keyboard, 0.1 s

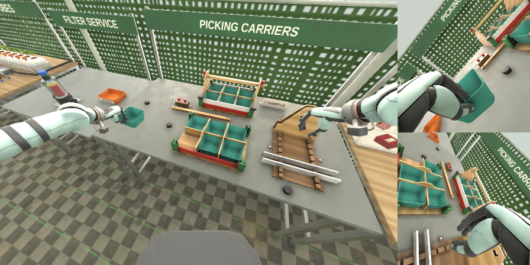R 358 337 304, 0 100 0, -34 0 94, 19, tips 12 24 104, 17 55 106, 4 55 106. L -342 437 459, 9 96 28, -33 29 -90, 0, tips 13 -31 104, 18 -43 106, 3 -45 105. Base. Head 0 42. Camera 578, 0 75 66, 100 0 0

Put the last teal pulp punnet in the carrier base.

L> d23 r2 s6
